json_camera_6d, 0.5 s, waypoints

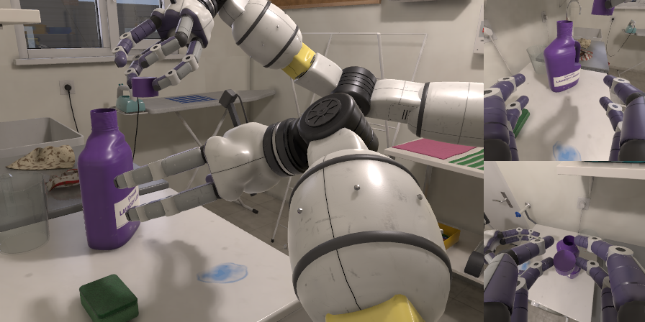R -219 -198 861, -44 73 -52, -85 -15 51, 45, tips 29 -35 234, 29 35 235, -29 39 235, -29 -39 235. L -125 35 745, -76 21 61, 57 -25 79, 182, tips 29 104 235, 29 -104 235, -29 -104 235, -29 104 235. Camera 1284, 0 -95 -31
{"right": {"position": [-0.219, -0.198, 0.861], "rotation": [-0.298, -0.662, -0.687, -0.847, -0.149, 0.511], "gripper": 0.045, "thumb": [0.029, -0.035, 0.234], "index": [0.029, 0.035, 0.235], "middle": [-0.029, 0.039, 0.235], "ring": [-0.029, -0.039, 0.235]}, "left": {"position": [-0.125, 0.035, 0.745], "rotation": [-0.316, -0.946, -0.068, 0.566, -0.246, 0.787], "gripper": 0.182, "thumb": [0.029, 0.104, 0.235], "index": [0.029, -0.104, 0.235], "middle": [-0.029, -0.104, 0.235], "ring": [-0.029, 0.104, 0.235]}}

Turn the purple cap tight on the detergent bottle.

{"right": {"position": [-0.231, -0.203, 0.872], "rotation": [-0.292, -0.650, -0.702, -0.847, -0.166, 0.506], "gripper": 0.045, "thumb": [0.029, -0.035, 0.235], "index": [0.029, 0.036, 0.235], "middle": [-0.029, 0.010, 0.226], "ring": [-0.029, -0.011, 0.227]}, "left": {"position": [-0.207, 0.073, 0.818], "rotation": [-0.305, -0.949, -0.077, 0.569, -0.247, 0.784], "gripper": 0.183, "thumb": [0.029, 0.104, 0.235], "index": [0.029, -0.104, 0.235], "middle": [-0.029, -0.104, 0.235], "ring": [-0.029, 0.104, 0.235]}}
